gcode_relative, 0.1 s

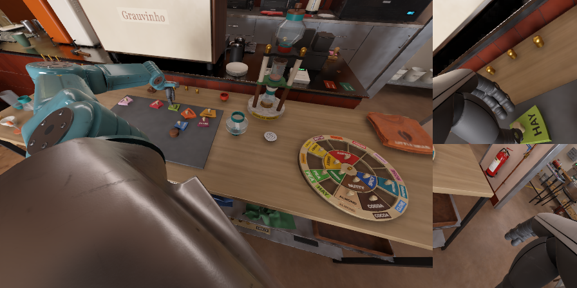R 328 -460 202, 0 0 -100, 94 -34 0, 96, tips 15 -12 123, 21 106 124, 4 106 125. L 338 736 56, 1 0 -100, -54 -84 0, 25, tips 15 -27 124, 24 -67 125, 7 -67 125. Base. Head 52 52. Camera 113 59 522, 39 49 -78, 78 -62 0

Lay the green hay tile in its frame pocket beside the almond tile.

T2 G91 G1 X-1.1 Y-0.1 Z-5.4 A0.0 B0.0 C0.0 S9.6
T2 M100 (index) -0.5 -1.5 0.0
T2 M100 (middle) 0.0 -1.5 0.0
